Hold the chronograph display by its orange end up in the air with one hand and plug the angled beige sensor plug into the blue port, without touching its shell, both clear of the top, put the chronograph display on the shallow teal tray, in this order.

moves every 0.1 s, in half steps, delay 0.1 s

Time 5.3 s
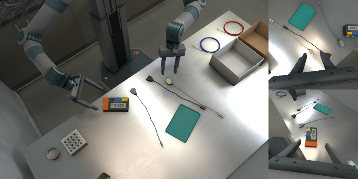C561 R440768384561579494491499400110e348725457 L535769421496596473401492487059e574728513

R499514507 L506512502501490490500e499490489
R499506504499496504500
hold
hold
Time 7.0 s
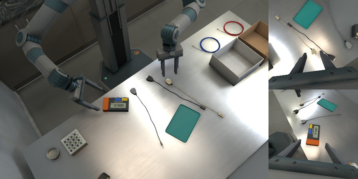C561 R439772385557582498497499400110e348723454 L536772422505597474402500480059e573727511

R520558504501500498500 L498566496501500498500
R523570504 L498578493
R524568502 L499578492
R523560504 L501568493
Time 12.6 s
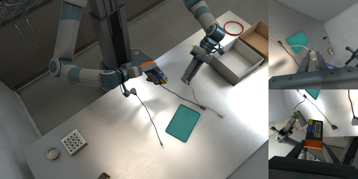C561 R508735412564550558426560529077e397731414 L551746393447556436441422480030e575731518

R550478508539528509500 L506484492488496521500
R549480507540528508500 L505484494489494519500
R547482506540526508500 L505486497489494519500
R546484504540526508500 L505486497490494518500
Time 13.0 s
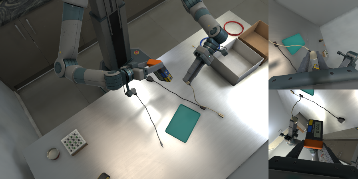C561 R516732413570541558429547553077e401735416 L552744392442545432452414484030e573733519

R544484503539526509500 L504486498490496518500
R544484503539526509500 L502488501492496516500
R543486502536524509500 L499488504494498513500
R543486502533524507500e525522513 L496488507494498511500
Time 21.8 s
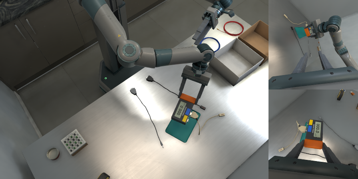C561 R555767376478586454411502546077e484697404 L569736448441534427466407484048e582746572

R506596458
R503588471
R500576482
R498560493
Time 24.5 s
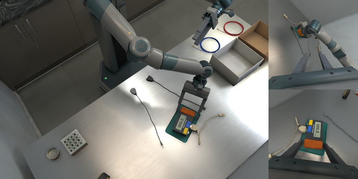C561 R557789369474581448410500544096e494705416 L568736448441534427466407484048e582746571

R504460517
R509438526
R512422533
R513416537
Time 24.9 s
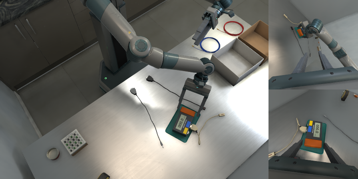C561 R557786370474581447410500544096e494703415 L568736448441534427466407484048e582746571

R513418537
R513430534
R511442527
R506464518
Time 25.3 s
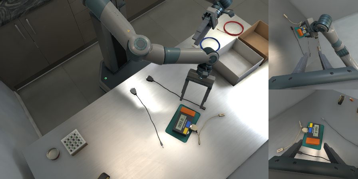C561 R560772376474581447410500544096e494698412 L568736448441534427466407484048e582746571

hold
R499492504
hold
hold
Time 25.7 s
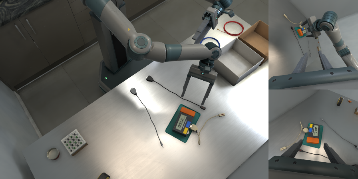C561 R562768379474581447410500544096e495696412 L568736448441534427466407484048e582746571

hold
hold
R494498501
R493498499
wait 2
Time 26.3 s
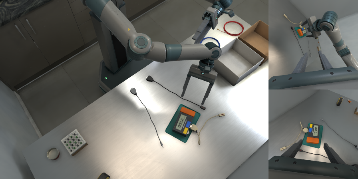C561 R561767379474581447410500544096e495696412 L568736448441534427466407484048e582746571

hold
hold
hold
hold
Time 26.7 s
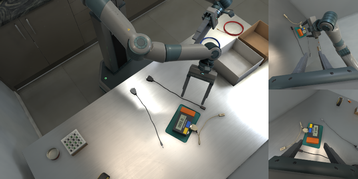C561 R561768378474581447410500544096e495696412 L568736448441534427466407484048e582746571

hold
hold
hold
hold
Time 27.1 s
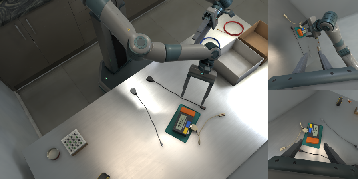C561 R561768378474581447410500544096e495696412 L568736448441534427466407484048e582746571

done
